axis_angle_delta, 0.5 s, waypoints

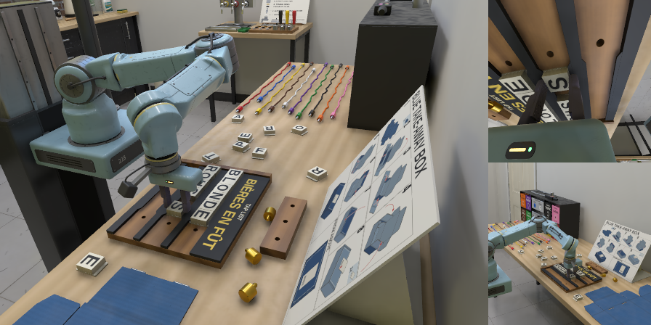R 479 -241 39, 1 0 -100, -100 0 -1, 35. Base. Camera 868 -736 473, -34 80 -49, 93 38 -4

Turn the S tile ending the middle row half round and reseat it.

position: 0.1 2.7 -0.2; rotation: 0.03 0.05 -1.00 0.6; gripper: 5.0
